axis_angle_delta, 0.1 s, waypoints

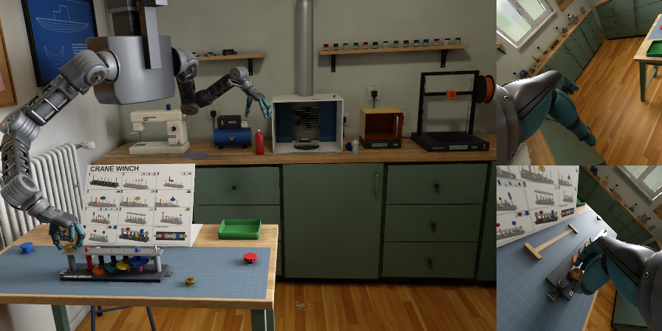R 271 -565 101, 0 -1 -100, 72 69 -1, 33, tips 15 23 124, 24 70 125, 6 71 125, -10 40 65. L 303 439 354, 0 0 -100, -100 0 0, 96, tips 15 12 123, 21 -106 124, 4 -106 125, -13 -107 122. Base. Camera 1408 -1139 660, -57 77 -28, 81 58 -5

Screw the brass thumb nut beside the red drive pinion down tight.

right position: 0.1 0.1 0.0; rotation: 0.01 0.01 1.00 40.2; gripper: 3.3; thumb: 0.0 0.0 0.0; index: 0.0 0.0 0.0; middle: 0.0 0.0 0.0; ring: 0.0 0.0 0.1
left position: 0.0 0.0 0.0
base: 0.0 0.0 0.0
